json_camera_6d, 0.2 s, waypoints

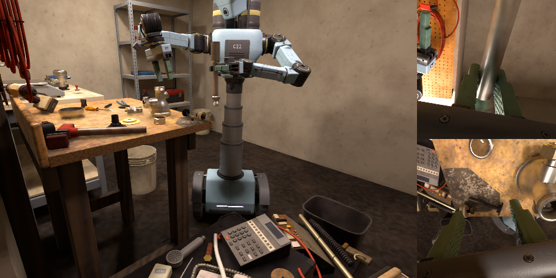R -182 -255 968, 19 93 30, -74 -6 67, 58. L 25 -285 943, -69 23 -69, 73 18 -66, 20. Camera 1154, 1 -95 -32
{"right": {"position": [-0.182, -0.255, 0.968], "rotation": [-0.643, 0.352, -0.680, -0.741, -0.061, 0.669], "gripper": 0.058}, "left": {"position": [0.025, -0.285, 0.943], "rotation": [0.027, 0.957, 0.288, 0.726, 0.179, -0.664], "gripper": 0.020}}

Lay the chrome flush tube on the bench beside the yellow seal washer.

{"right": {"position": [-0.170, -0.292, 0.982], "rotation": [-0.807, 0.427, -0.407, -0.490, -0.100, 0.866], "gripper": 0.057}, "left": {"position": [0.017, -0.294, 0.957], "rotation": [-0.198, 0.862, 0.467, 0.729, 0.448, -0.518], "gripper": 0.000}}
